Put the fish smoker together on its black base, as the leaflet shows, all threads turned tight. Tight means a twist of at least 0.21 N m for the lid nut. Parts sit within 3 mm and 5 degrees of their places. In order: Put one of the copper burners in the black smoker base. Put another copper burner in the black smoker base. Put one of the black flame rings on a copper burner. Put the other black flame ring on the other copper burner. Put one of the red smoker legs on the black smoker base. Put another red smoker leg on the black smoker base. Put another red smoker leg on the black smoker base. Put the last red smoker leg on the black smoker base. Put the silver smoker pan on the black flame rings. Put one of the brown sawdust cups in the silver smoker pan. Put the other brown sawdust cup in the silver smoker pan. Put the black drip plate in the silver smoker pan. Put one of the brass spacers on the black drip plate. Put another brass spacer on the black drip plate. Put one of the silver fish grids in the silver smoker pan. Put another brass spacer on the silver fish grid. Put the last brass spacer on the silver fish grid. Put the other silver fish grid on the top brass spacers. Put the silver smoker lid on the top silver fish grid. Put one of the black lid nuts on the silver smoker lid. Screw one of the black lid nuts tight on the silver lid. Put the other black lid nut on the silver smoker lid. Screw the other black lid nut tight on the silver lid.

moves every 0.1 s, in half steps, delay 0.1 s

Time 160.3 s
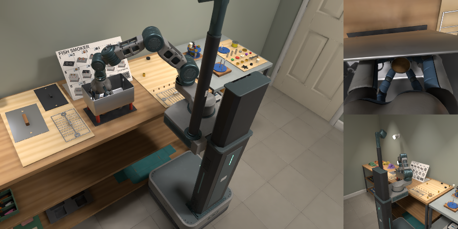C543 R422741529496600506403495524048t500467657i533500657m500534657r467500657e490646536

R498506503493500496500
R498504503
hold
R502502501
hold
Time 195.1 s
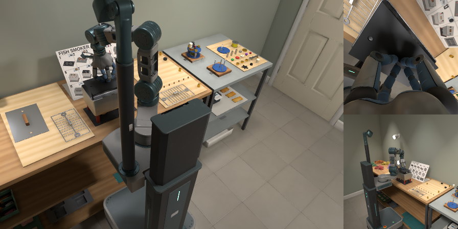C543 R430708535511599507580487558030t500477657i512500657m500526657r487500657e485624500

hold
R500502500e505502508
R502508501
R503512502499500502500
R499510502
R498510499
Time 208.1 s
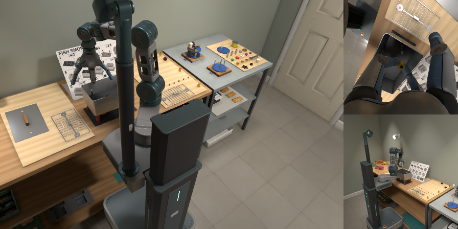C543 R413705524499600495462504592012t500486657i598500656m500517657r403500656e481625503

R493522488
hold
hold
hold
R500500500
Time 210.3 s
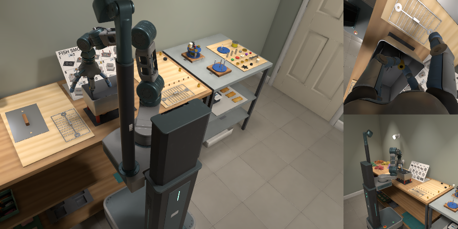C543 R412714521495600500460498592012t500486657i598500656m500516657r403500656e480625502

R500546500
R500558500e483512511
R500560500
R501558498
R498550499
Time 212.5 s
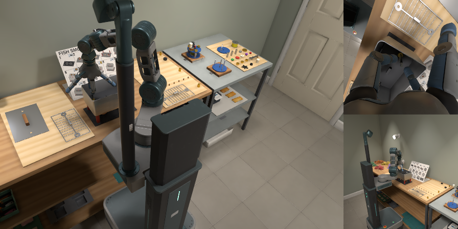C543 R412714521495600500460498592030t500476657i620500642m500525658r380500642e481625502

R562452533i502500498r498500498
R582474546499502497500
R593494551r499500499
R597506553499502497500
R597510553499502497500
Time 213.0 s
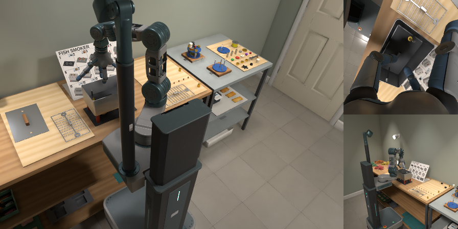C543 R429703530495600500461499592030t500476657i623500639m500525658r377500639e495624499

R597510553499502497500
R597510553499502497500
R597510553500504496500
R598512554
R597512553499502497500
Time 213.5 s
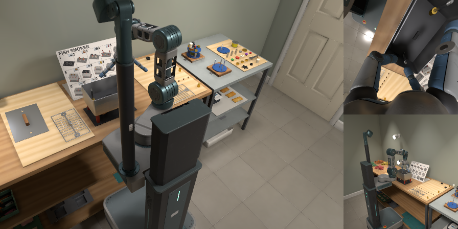C543 R455706545497600499462500593030t500476657i624500639m500525658r376500638e506624496

R598510552499502497500
R597512553501502496500e518502512
R595522552501502496500e517504521
R593532551
R590538552501504498500
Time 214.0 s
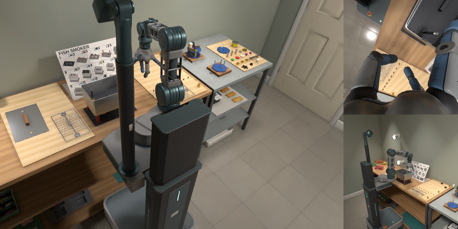C543 R481710559499600498464502593030t500476657i624500639m500525658r376500638e511625498

R591540552500504496500
R592540550
R589540551
R591540552501502498500
R590540552502504497500
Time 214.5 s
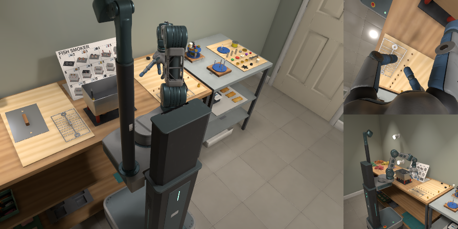C543 R506721572501600497465503594030t500476657i624500639m500525658r376500638e515627508

R589540551
R589540551502502497500
R591540552501502496500
R590540552e537544553
R589540551502502497500
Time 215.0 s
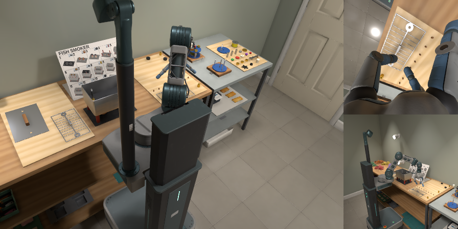C543 R530731585503600497467504594030t500476657i624500639m500525658r376500638e522635523

R592540550502504497500
R589542553
R587542554499502497500
R584538550501502496500
R577536547
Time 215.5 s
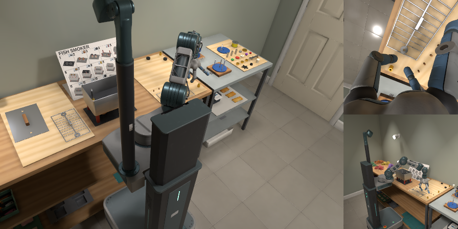C543 R555742598504600496469505595030t500476657i624500639m500525658r376500638e533650537

R560536539
R544534528
R524528518
R508520510
R500510504501502498500
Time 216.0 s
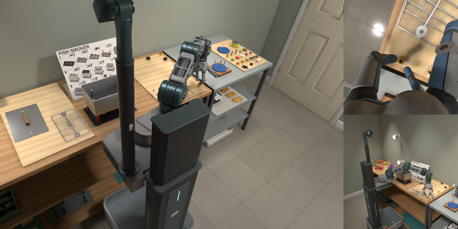C543 R570751607505600496470505595030t500476657i624500639m500525658r376500638e539666546

R499502502
hold
hold
hold
R501508498t500499500m500501500
R501516498501500498500
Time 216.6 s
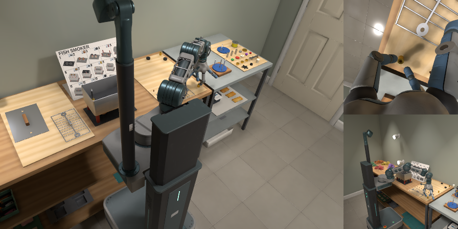C543 R570753607506600497471505595030t500476657i624500639m500525658r376500638e539666547

R501522498
R498524499
R498520499
R500512500
hold
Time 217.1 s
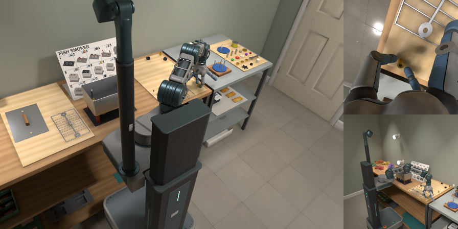C543 R570758607507600497471505595032t500475657i624500639m500526658r376500638e539668547

R500500500
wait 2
R500500500t500504500m500495500
R500502500
Rt500504500m500495500
Rt500504500m500495500
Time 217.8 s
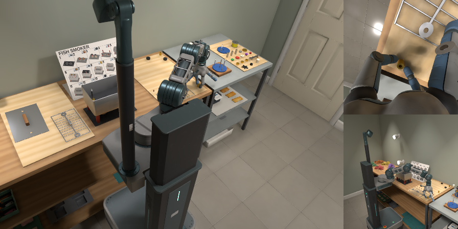C543 R570759607507600497471505595026t500478657i624500639m500523658r376500638e539668547

Rt500504500m500495500
Rt500504500m500495500
R500498500t500504500m500494500
R500492500t500501500m500498499
R500480500t500505497i499500501m500490495r501500501
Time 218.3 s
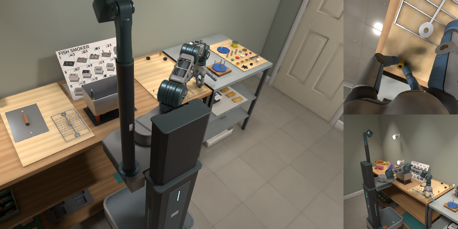C543 R570759607507600497471505595015t500482658i624500639m500517658r376500638e539668547

R497466498t500511494i496500504m500482490r504500504
R480450490500498500500t500514492i493500506m500478486r507500506e493464481
R458440480500496500500i493500506r507500506
R434442466499492502500t500513493i493500506m500478487r507500505
R415452459499490502500i493500505r507500505
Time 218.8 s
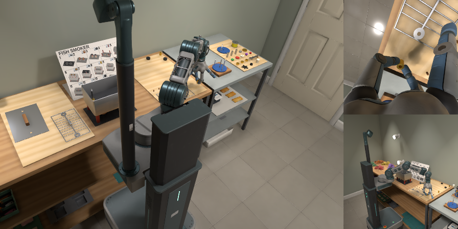C543 R566749605507600498469504595012t500484656i618500644m500515657r382500644e537660543

R406458453499488502500i494500504r507500505
R403458454499488502500i495500503r507500505
R405456455499488502500i494500504r507500505
R405458455499488502500i493500504
R406458453497488501500i494500504r502500501e464460448
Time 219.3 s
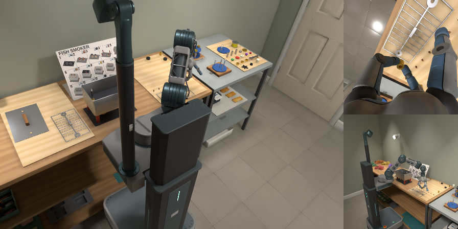C543 R542737594507600499460504591012t500484656i609500650m500515657r392500651e526641530

R405458452497488501500r498500498
R405458455499488502500
R404458457499486502500i500500499r502500501
R405456455499486502500i502500499r506500503
R405456455497488501500i500500499r507500504
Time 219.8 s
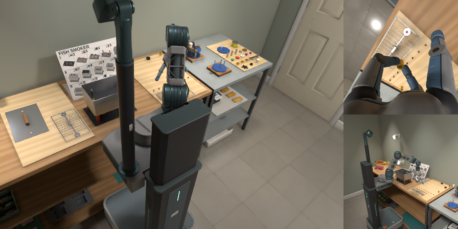C543 R517726581507600500449504586012t500484656i603500654m500515657r393500651e516631516

R403458454497488501500i498500501
R402458456499488502500i499500500r504500502
R405458455499488502500i497500502
R405458455499488502500
R403462454497486501500
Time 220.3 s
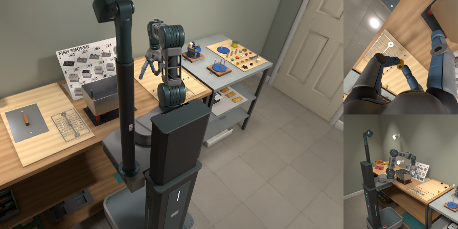C543 R492714569506600500440503580012t500484656i602500654m500515657r401500655e510626504

R402466453497486501500i500500499r502500500
R401468455499488502500
R402470456499488502500
R407476456499488502500i497500501
R415486459499488502500
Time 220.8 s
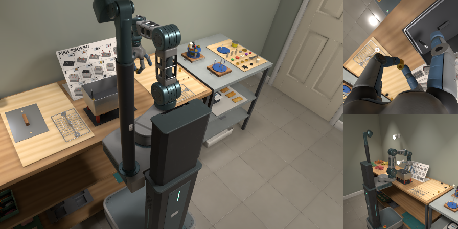C543 R466705557506600501431504572012t500484656i601500654m500515657r403500656e504625500

R432504468499492502500
R451520476500494500500
R473526487
R487522494
R497512498499500502500
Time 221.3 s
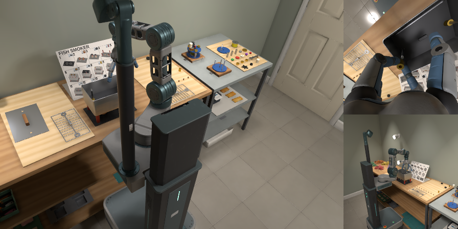C543 R450707549506600501426504567012t500484656i598500655m500515657r403500656e498625501

hold
hold
hold
hold
hold
R500508500502500501500
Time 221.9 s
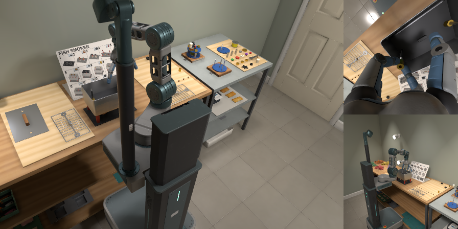C543 R450708549505600501426503567012t500484656i598500655m500515657r403500656e498625501

R502514501506500502500
R503516499
R501512498
R500510500
R500510500
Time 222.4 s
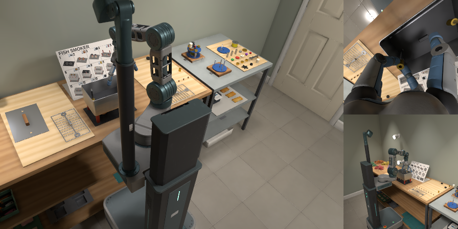C543 R450712549504600503426501567012t500484656i598500655m500515657r403500656e498625501

R500510500
R500508500
R500504500
hold
R500500500
hold
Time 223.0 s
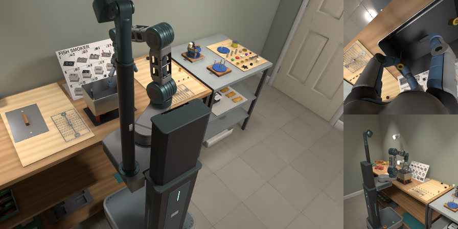C543 R450714549504600503426501567012t500484656i598500655m500515657r403500656e498625502

R500502500
R500514500e503504507
R500528500
R501544498
R498558499
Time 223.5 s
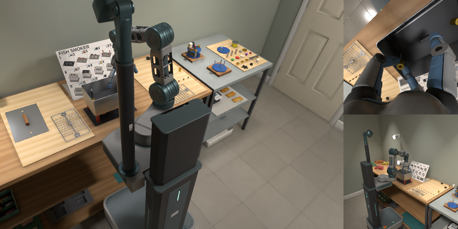C543 R450717549505600503426501567012t500484656i598500655m500515657r403500656e497625503

R500562500
R503558499
R501548498
R500538500
R500526500
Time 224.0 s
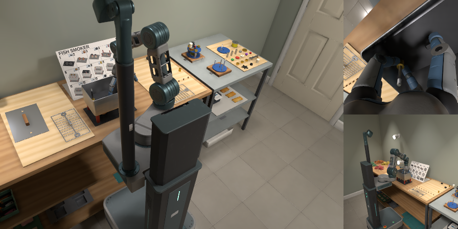C543 R450732549505600503426501567012t500484656i598500655m500515657r403500656e492627507

R500516500
hold
R501502498
hold
hold
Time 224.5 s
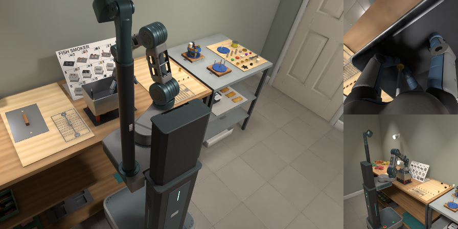C543 R450735549504600503426501567012t500484656i598500655m500515657r403500656e491628509

R500500500t500509495m500483490
Rt500503498m500494497
R500498500t500499500m500501500
R500496500t500497500m500503500
R500486500t500495500m500505500
R500470500t500492501i512500494m500508500r487500493
R500444500t500495501i518500489m500506500r483500491
R500424500i515500491r480500488
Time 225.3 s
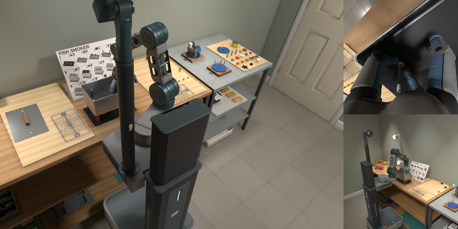C543 R450732549504600503426501567024t500478656i600500654m500521657r401500654e492627507

R500416500i513500491
R498422499i509500493r490500492
R498442499i508500493r493500494
R497462498
R498482499i503500497
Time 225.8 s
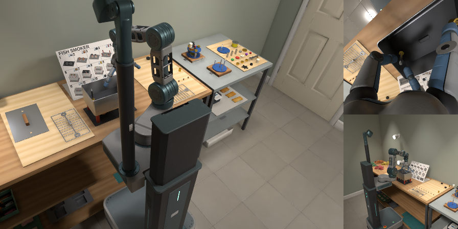C543 R450713549504600504426501567030t500476657i621500641m500524657r379500641e498625501

Ri502500499
Rr499500499
hold
Rt500499500
Rt500490504i496500504m500510504r504500504
